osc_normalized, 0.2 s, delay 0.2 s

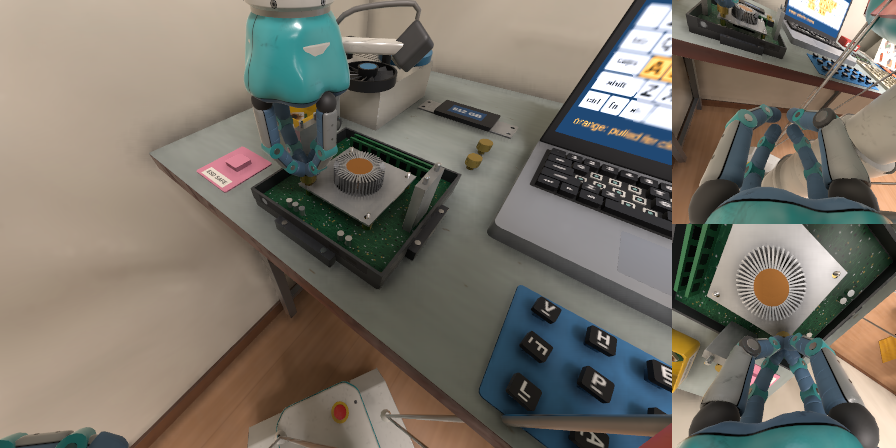R 362 -78 908, 1 1 -100, -35 94 0, 1, tips 0 -7 123, 7 0 123, 0 7 123, -7 0 123. L 168 99 872, 19 -95 -26, -33 -31 89, 13, tips 0 14 123, 13 0 124, 0 -13 124, -13 0 123. Base. Head -21 50. Camera 146 -28 1066, 60 -23 -77, -36 -93 0

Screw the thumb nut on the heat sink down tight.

[0.003, 0.002, -0.001, 0.006, 0.002, -0.715, 1.00, 0.000, 0.000, 0.000, 0.000, 0.000, 0.000, 0.000, 0.000, 0.000, 0.000, 0.000, 0.000, 0.000, 0.000, 0.000, 0.000, 0.000, 0.000, 0.79, 0.000, 0.000, 0.000, 0.000, 0.000, 0.000, 0.000, 0.000, 0.000, 0.000, 0.000, 0.000, 0.000, 0.000, 0.000, 0.000, 0.000]
